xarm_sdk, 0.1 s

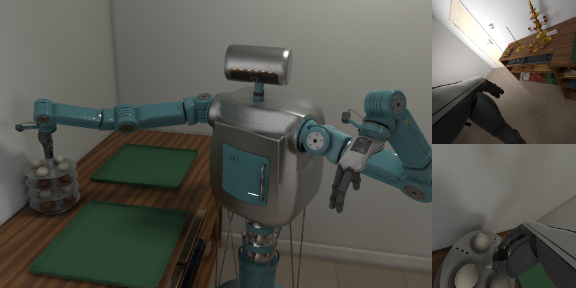R 516 -650 227, 1 0 -100, -49 -87 -1, 25, tips 14 25 124, 22 65 126, 3 66 126. L 358 440 402, 0 0 -100, -100 0 0, 96, tips 15 12 123, 21 -106 124, 4 -106 125. Base. Camera 1150 709 841, -71 -59 -38, -65 76 2
right.set_servo_cartesian([516.5, -649.5, 227.2, -179.7, -0.3, -29.5])
right.set_gripper_position(220)
right.move_thumb(14.3, 25.4, 124.5)
right.move_index(21.5, 64.6, 126.0)
right.move_middle(3.5, 65.9, 125.8)
left.set_servo_cartesian([358.0, 440.1, 401.6, -180.0, 0.0, -90.0])
left.set_gripper_position(850)
left.move_thumb(15.1, 12.0, 123.1)
left.move_index(21.2, -105.6, 124.2)
left.move_middle(4.1, -106.2, 125.3)
base.move(0.0, 0.0, 0.0)

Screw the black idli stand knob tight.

right.set_servo_cartesian([516.8, -648.4, 227.0, -179.8, -0.1, -29.4])
right.set_gripper_position(250)
right.move_thumb(14.3, 22.9, 124.5)
right.move_index(21.5, 66.5, 126.0)
right.move_middle(3.5, 67.9, 125.8)
left.set_servo_cartesian([358.2, 440.1, 401.7, -180.0, 0.0, -90.1])
base.move(-0.1, -0.1, 0.0)
